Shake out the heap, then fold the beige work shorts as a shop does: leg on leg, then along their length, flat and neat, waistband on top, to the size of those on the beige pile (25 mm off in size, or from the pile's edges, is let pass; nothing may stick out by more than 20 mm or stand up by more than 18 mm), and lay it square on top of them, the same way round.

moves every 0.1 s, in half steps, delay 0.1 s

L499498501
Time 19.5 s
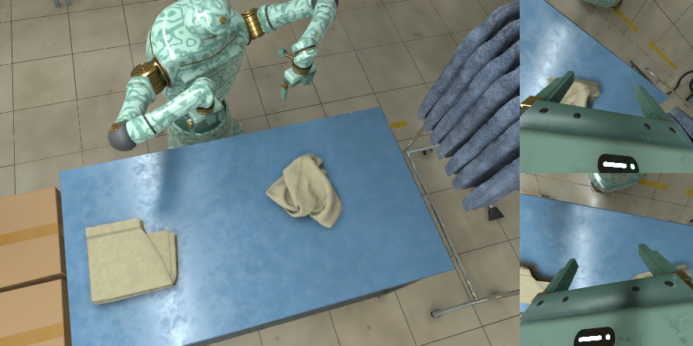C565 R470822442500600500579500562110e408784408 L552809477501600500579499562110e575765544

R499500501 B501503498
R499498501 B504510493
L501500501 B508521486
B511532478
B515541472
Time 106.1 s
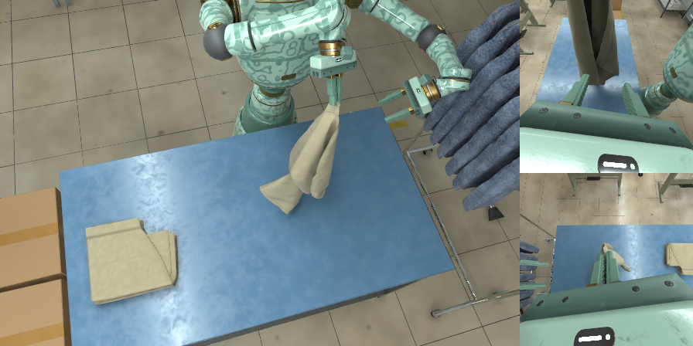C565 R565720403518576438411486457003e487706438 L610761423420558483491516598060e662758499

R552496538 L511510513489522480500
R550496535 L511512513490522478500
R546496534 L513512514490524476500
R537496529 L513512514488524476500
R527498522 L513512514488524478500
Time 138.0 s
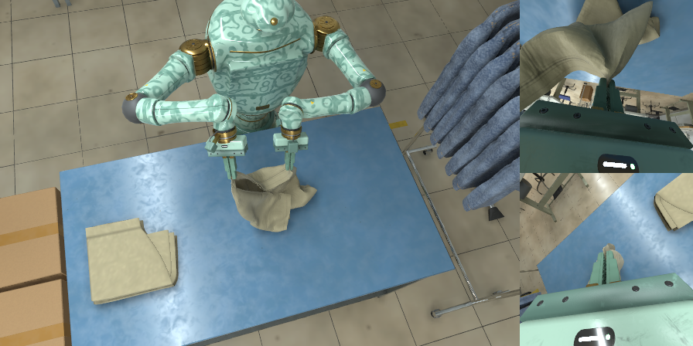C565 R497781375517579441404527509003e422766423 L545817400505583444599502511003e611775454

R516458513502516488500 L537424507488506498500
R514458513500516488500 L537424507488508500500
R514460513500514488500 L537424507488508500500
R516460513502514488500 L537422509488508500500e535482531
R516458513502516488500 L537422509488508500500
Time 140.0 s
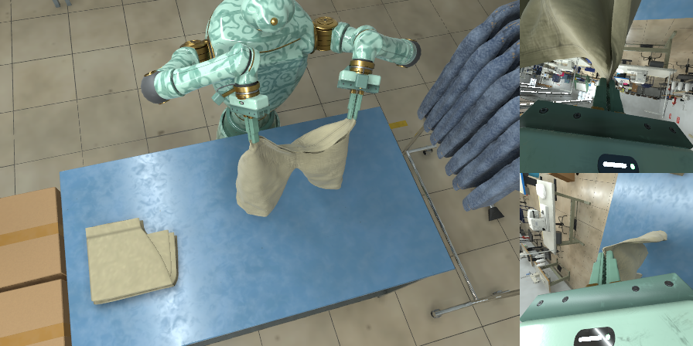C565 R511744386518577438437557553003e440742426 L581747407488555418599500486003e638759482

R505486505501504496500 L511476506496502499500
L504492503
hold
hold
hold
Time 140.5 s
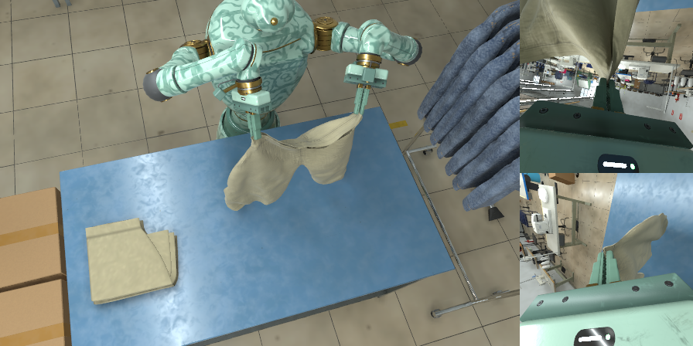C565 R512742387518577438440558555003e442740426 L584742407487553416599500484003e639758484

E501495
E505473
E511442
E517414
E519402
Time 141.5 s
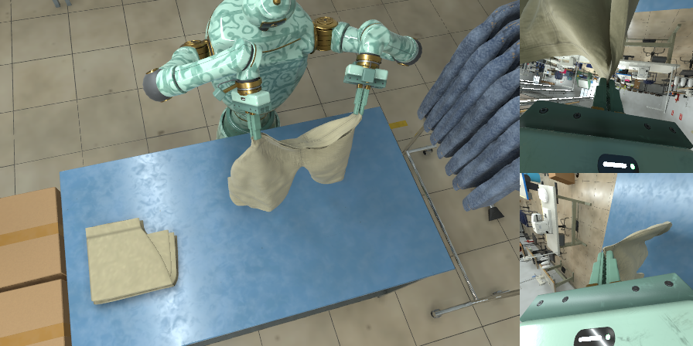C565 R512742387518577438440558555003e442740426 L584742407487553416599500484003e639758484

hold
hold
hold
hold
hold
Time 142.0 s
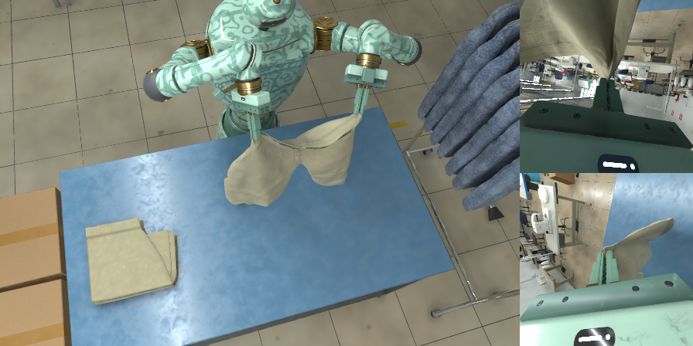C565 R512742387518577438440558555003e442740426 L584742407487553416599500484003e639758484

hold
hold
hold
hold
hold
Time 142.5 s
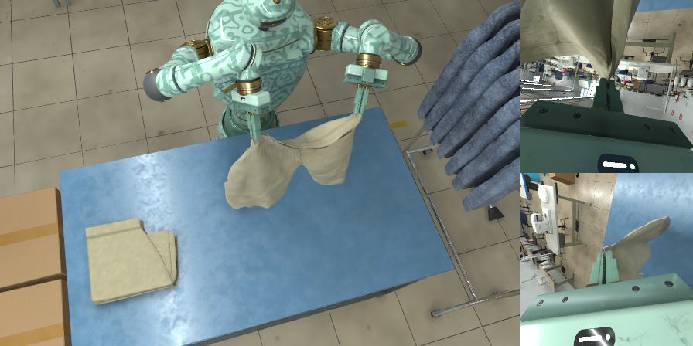C565 R512742387518577438440558555003e442740426 L584742407487553416599500484003e639758484

hold
hold
hold
hold
hold
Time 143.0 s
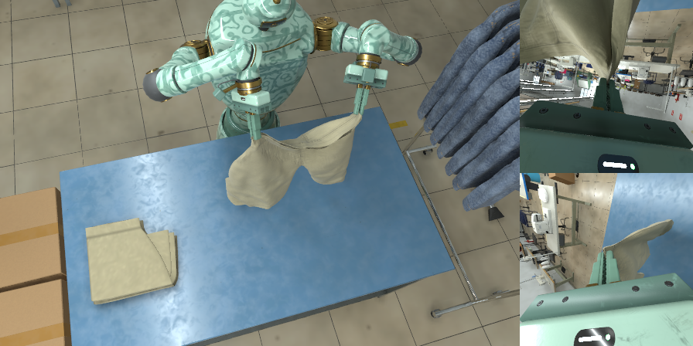C565 R512742387518577438440558555003e442740426 L584742407487553416599500484003e639758484

hold
hold
hold
hold
hold
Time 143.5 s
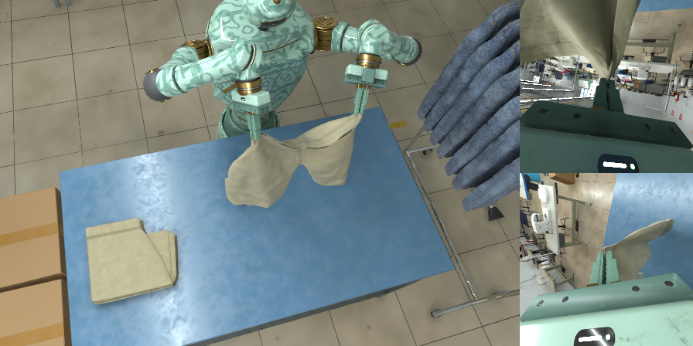C565 R512742387518577438440558555003e442740426 L584742407487553416599500484003e639758484

hold
hold
hold
hold
hold
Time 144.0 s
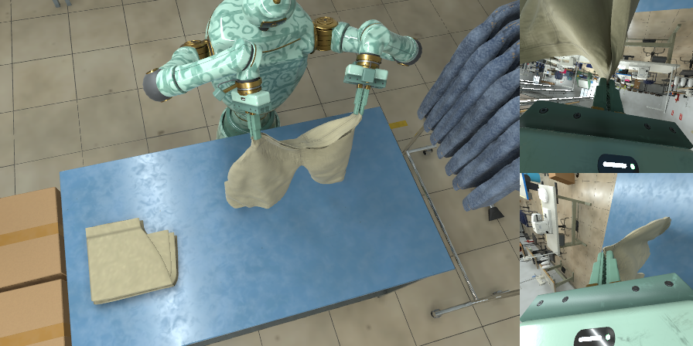C565 R512742387518577438440558555003e442740426 L584742407487553416599500484003e639758484

hold
hold
hold
hold
hold
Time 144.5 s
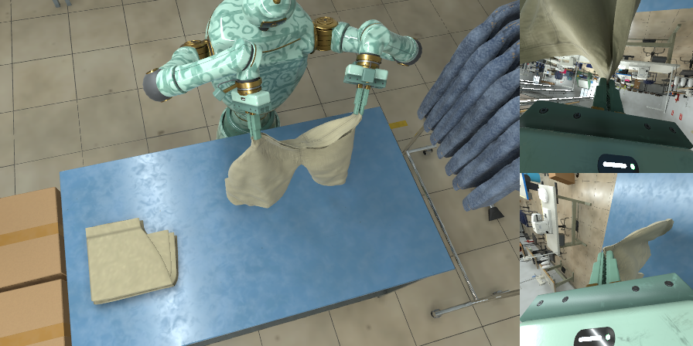C565 R512742387518577438440558555003e442740426 L584742407487553416599500484003e639758484

hold
hold
hold
hold
hold
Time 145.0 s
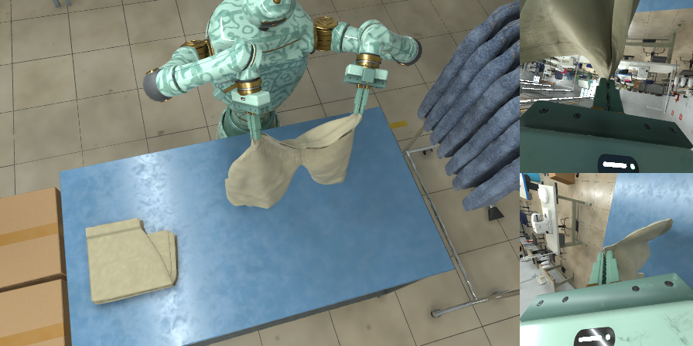C565 R512742387518577438440558555003e442740426 L584742407487553416599500484003e639758484

hold
hold
hold
hold
hold
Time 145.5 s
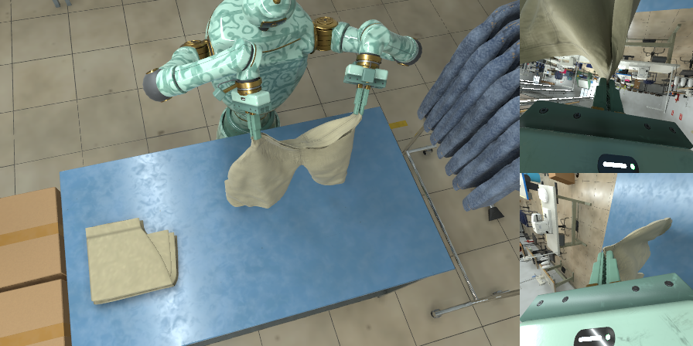C565 R512742387518577438440558555003e442740426 L584742407487553416599500484003e639758484

hold
hold
hold
hold
hold
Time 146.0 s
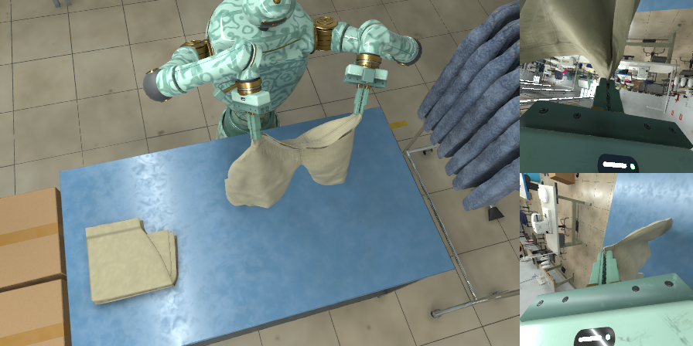C565 R512742387518577438440558555003e442740426 L584742407487553416599500484003e639758484

hold
hold
hold
hold
hold
hold
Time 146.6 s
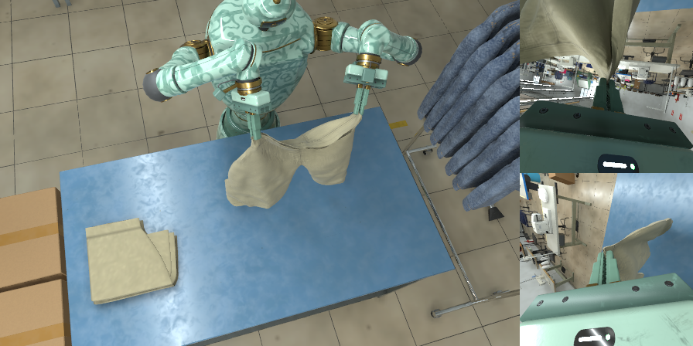C565 R512742387518577438440558555003e442740426 L584742407487553416599500484003e639758484

hold
hold
hold
hold
hold
hold
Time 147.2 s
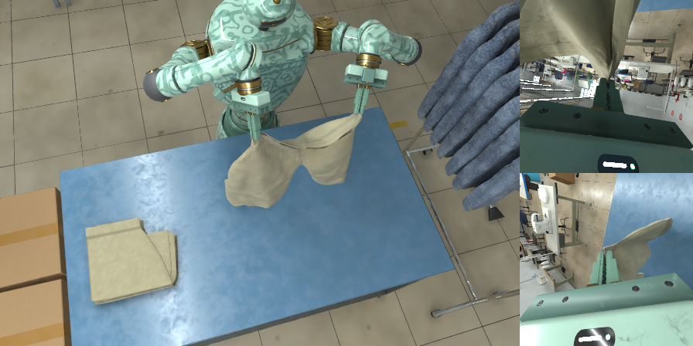C565 R512742387518577438440558555003e442740426 L584742407487553416599500484003e639758484

hold
hold
hold
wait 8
R496484499496500499500 L502484501499502502500
R495470496492500498500 L506468502498504501500e495496494
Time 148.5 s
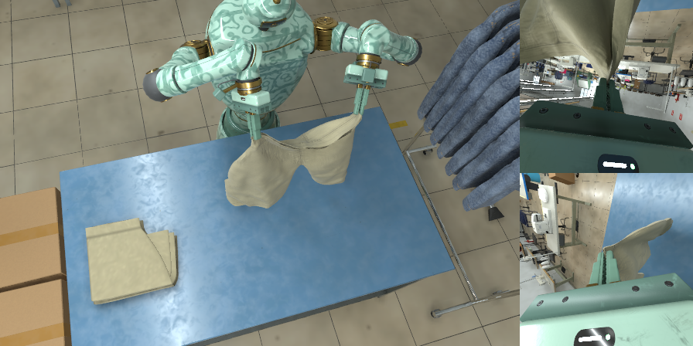C565 R512742387518576438440558555003e442740426 L584742407487553416599500484003e639758484

R493456496490500497500 L508456502496504501500
R493448496488500497500 L508448500496504501500
R491440495487500496500 L511442499496506501500
R490438493485500496500 L511438499494506500500
R490440493484500497500 L511440499494506500500
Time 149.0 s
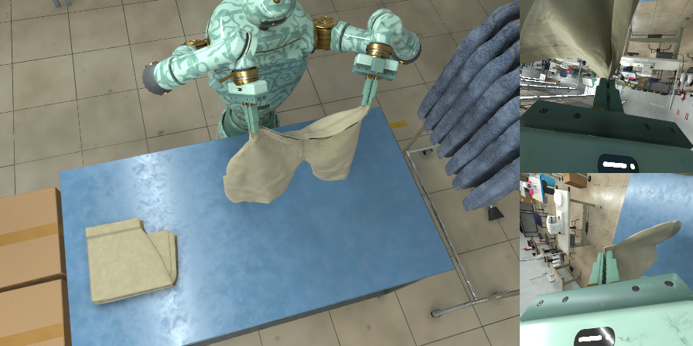C565 R510729385520570431442565549003e442736429 L587729407482550415598500480003e636755483

R492444493487500496500 L510444501494506500500
R493452496488500497500 L508454500496504501500
R494474498490500497500 L506476502496504501500
R493554510e462530489 L500554513
R493642523e431570472 L497638524498500499500
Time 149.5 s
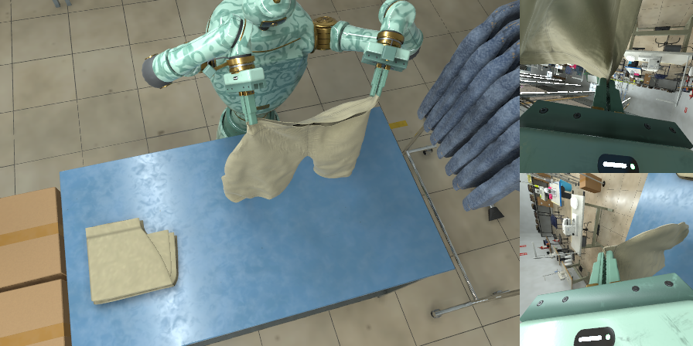C565 R508719384522561424444572542003e442732432 L588719407478546414597500475003e634751482

R494674527 L494670527
R494614521 L494614519
R497532510 L496532507
R503434484 L503436484
R510368459 L511370462
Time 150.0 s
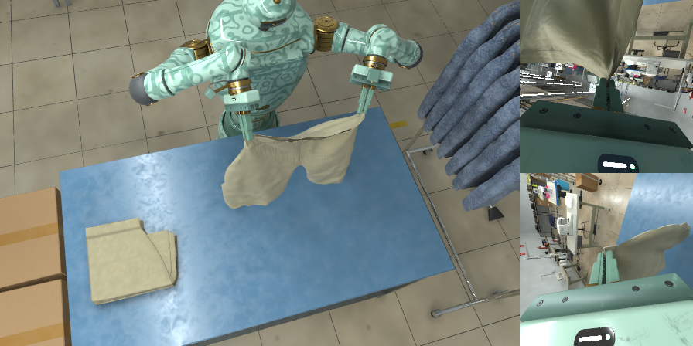C565 R507745387522562424444571542003e431746427 L588744410478546414597500476003e644768489

R513336448 L515338450
R509372461 L511374462
R504438485 L504440485
R499526512 L497526512
R492606535 L492606535
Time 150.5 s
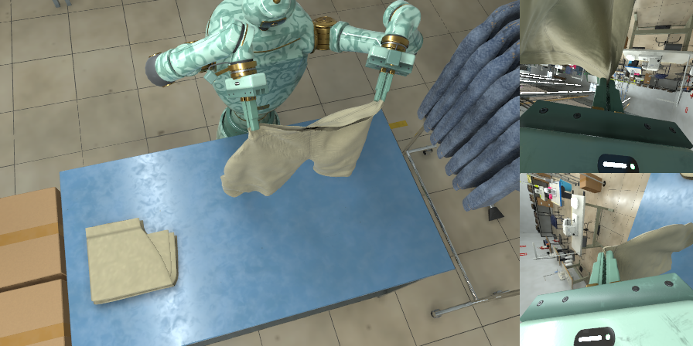C565 R510717379522562425444571542003e445731433 L590717402479547414597500476003e631750479

R485656550 L487654550e570598545
R485648550 L485648550
R491586533 L491586533
R498508508 L498508508
R505420476 L507420477
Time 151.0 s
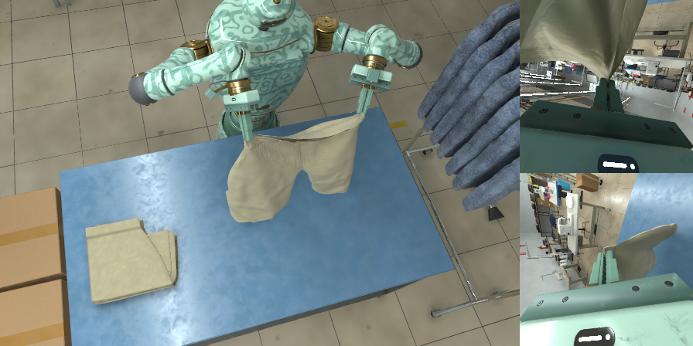C565 R507746388522561424444572542003e430746427 L588746411479546414597500476003e644769489

R511360455 L511362455
R513338450 L512342451500500500500
R508384467 L509388467
R503454488 L503456490
R496546515 L497544516
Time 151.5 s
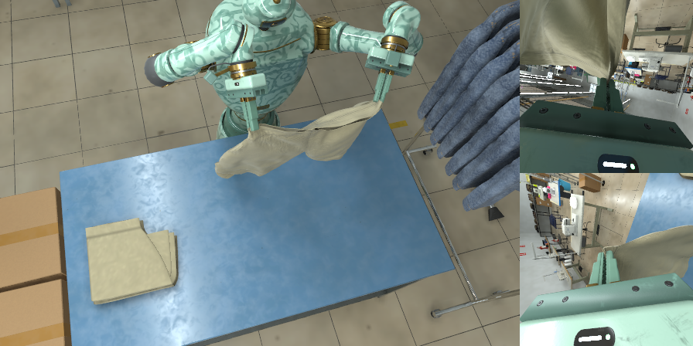C565 R510717379522562425444571543003e444731433 L590717402478547415597500475003e632750479

R489622538 L491620539
R487638544 L489636545
R493582531 L491582531
R496520513 L496520513
R499488504 L499490504
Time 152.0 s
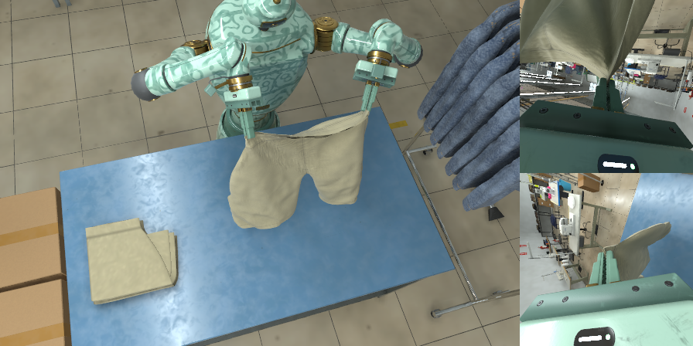C565 R508739386522561424444572542003e433742428 L588739409478546414597500476003e642764486

R499484502 L499484502
R499488502 L499488502
L499494502
hold
hold
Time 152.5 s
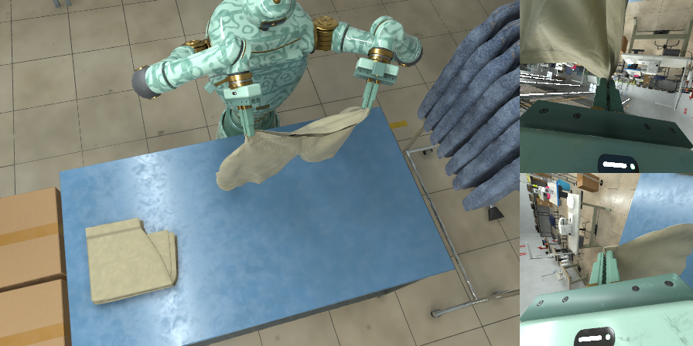C565 R508737386522562424444571542003e433741429 L588737409478547414597500476003e641762486

hold
hold
hold
hold
hold
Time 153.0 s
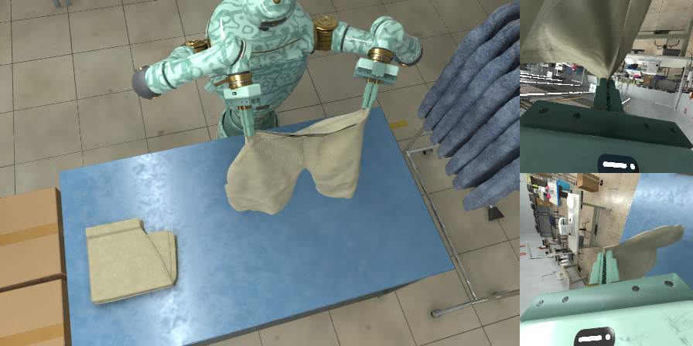C565 R508737386522562424444571542003e433741429 L588737409478547414597500476003e641762486

hold
hold
hold
hold
hold
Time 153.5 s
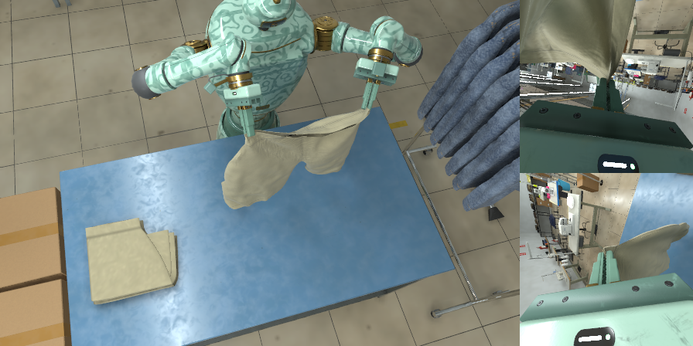C565 R508737386522562424444571542003e433741429 L588737409478547414597500476003e641762486

hold
hold
hold
hold
hold
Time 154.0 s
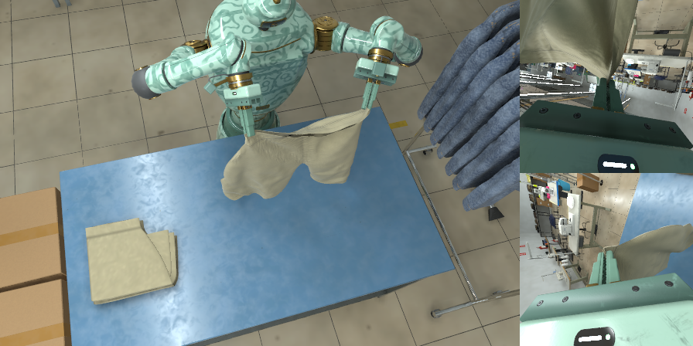C565 R508737386522562424444571542003e433741429 L588737409478547414597500476003e641762486

hold
hold
hold
hold
hold
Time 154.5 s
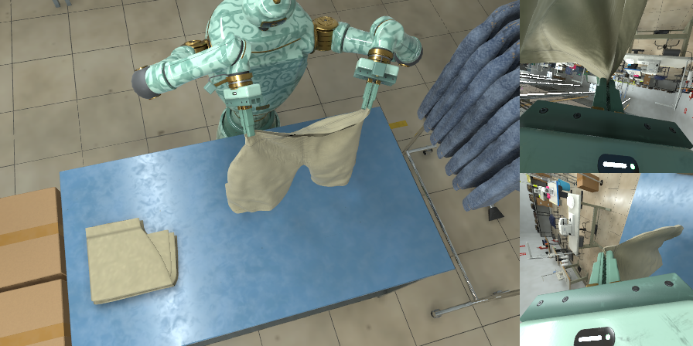C565 R508737386522562424444571542003e433741429 L588737409478547414597500476003e641762486

hold
hold
hold
hold
hold
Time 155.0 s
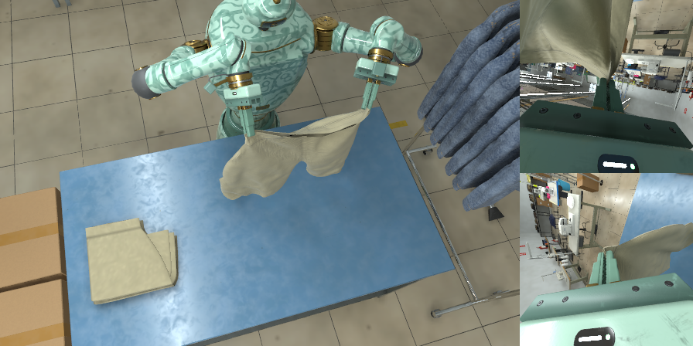C565 R508737386522562424444571542003e433741429 L588737409478547414597500476003e641762486

hold
hold
hold
hold
B497498500
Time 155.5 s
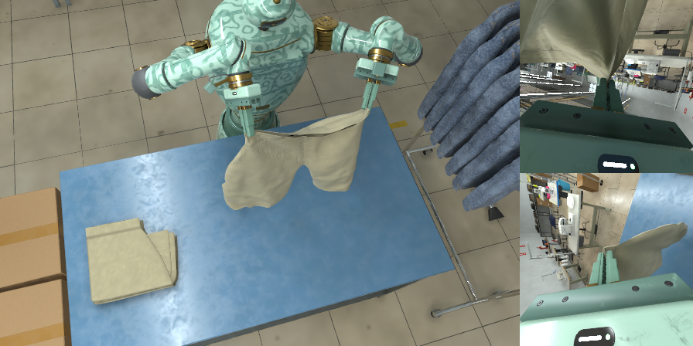C565 R508737386522562424444571542003e433741429 L588737408478547414597500476003e641762486

B488493500
B476487500
B465481499
B458477499
B454475499
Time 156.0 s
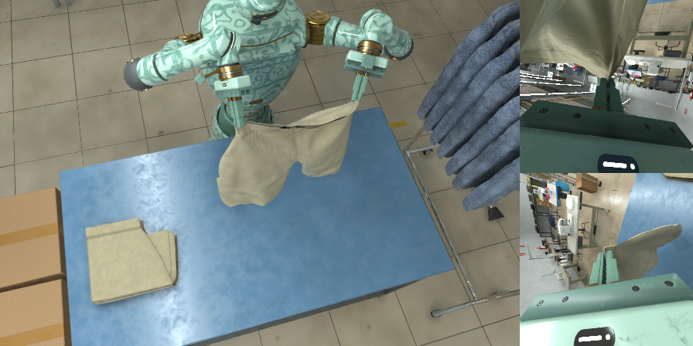C565 R499737395521562424444571542003e426741436 L579737417478547414597500475003e634762493

B454475499
B458477499
B465481500
B475487500
B487493500
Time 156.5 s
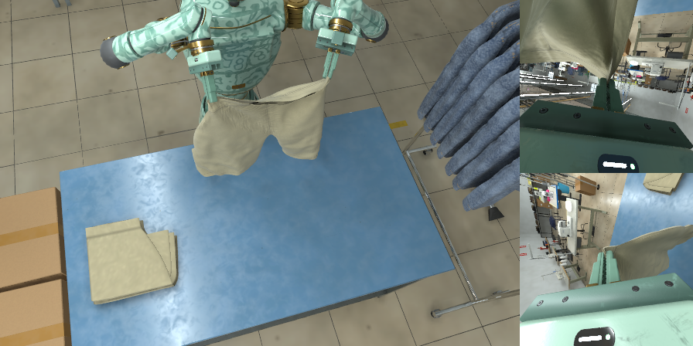C565 R480737413522561424444572542003e408741455 L561736435478547414597500475003e616762511

hold
hold
hold
hold
hold
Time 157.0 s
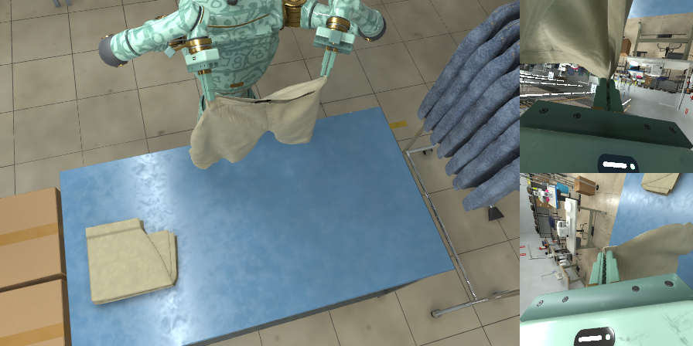C565 R480737414521562424444571542003e405741457 L560737436478547414597500475003e613762514

hold
hold
hold
hold
hold
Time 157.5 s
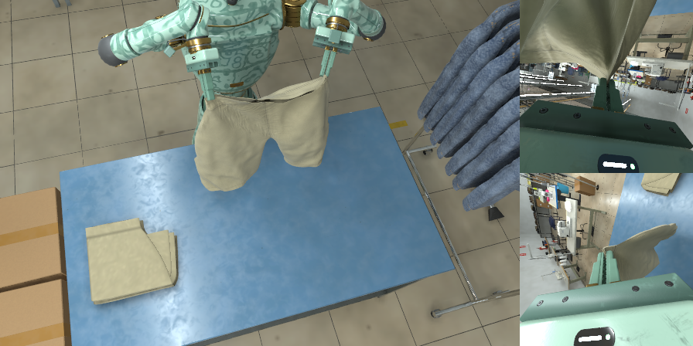C565 R479737414521562424444571542003e405741457 L560737436478547414597500475003e613762514

hold
hold
hold
hold
hold
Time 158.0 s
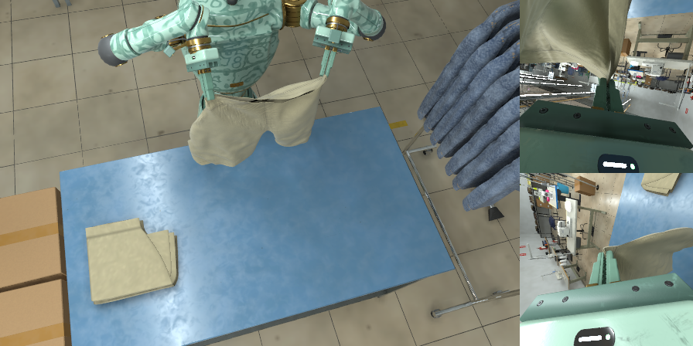C565 R479737414521562424444571542003e405741457 L560737436478547414597500475003e613762514

hold
hold
hold
hold
hold
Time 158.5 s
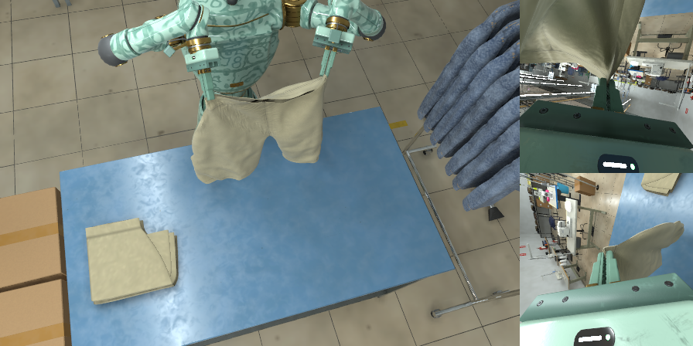C565 R479737414521562424444571542003e405741457 L560737436478547414597500475003e613762514

hold
hold
hold
hold
hold
